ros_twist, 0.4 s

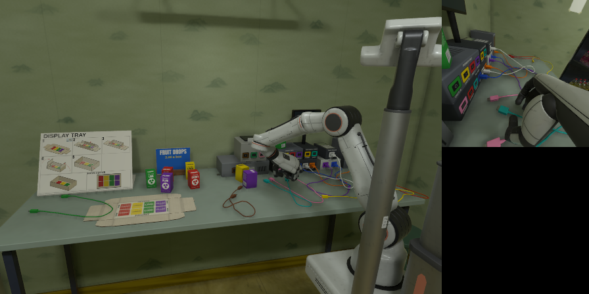R 654 46 852, 38 -19 -90, -33 -94 5, 16, tips 24 40 155, 24 94 157, 9 62 105, -14 58 93, -31 55 85. Base. Camera -563 670 1391, 94 -21 -27, -21 -98 1

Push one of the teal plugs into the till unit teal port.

twist: {linear: {x: 0.035, y: -0.026, z: -0.069}, angular: {x: 0.00, y: 0.03, z: -0.02}}
gripper: {position: 0.016}
thumb: {thumb_x: 0.000, thumb_y: 0.000, thumb_z: 0.000}
index: {index_x: 0.000, index_y: 0.000, index_z: 0.000}
middle: {middle_x: 0.000, middle_y: 0.000, middle_z: 0.000}
ring: {ring_x: 0.000, ring_y: 0.000, ring_z: 0.000}
little: {little_x: 0.000, little_y: 0.000, little_z: 0.000}
cmd_vel: {linear: {x: 0.000, y: 0.000}, angular: {z: 0.000}}
